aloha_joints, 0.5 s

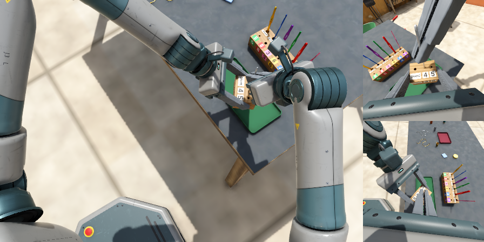R joints 84 -1 -60 68 -97 83 -19, 689 199 204, 6 56 -83, 99 -11 0, 3. L joints -48 143 26 114 -113 12 55, 685 208 114, 52 -39 -76, -60 -80 0, 80. Torso joints 622. Camera 400 -24 871, 11 31 -94, 86 -51 -7
[-0.844, 2.504, 0.459, 1.984, -1.976, 0.206, 0.961, 0.62, 1.463, -0.009, -1.041, 1.186, -1.694, 1.443, -0.332, 0.03, 0.622]

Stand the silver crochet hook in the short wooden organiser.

[-0.844, 2.504, 0.458, 1.984, -1.975, 0.205, 0.960, 0.55, 1.512, -0.079, -1.038, 1.042, -1.683, 1.438, -0.389, 0.00, 0.622]
